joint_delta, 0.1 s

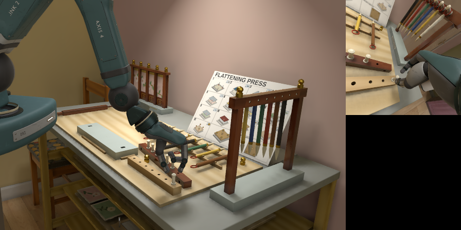R joints -6 28 135 -26 0, 522 67 84, 10 1 -99, 99 11 10, 10, tips 15 29 125, 15 65 126, 7 43 74. Torso joints 623. Base. Camera 611 -730 462, -12 95 -28, 99 14 5

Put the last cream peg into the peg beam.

R500533495472500499t500500500i500500500m500500499 B500500500
